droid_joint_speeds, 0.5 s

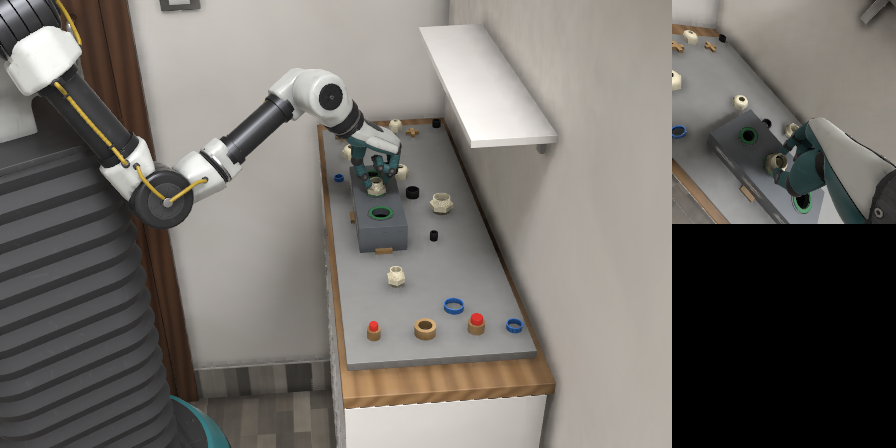R joints 18 13 98 4 -80 16, 527 -331 94, 0 1 -100, 96 -27 0, 8, tips 14 31 124, 16 64 125, 7 44 69, -10 40 61, -21 39 55. Torso joints 440. Base. Camera -231 -1314 796, 47 70 -54, 82 -58 -3

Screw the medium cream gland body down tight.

[0.43, -0.38, -0.79, -1.18, -0.58, 1.85, 1.00, 0.002, -0.001, 0.001, 0.001, -0.002, 0.000, 0.000, 0.000, -0.008, 0.000, 0.001, -0.005, -0.001, 0.002, -0.005, 0.000, 0.000, 0.000, 0.000]
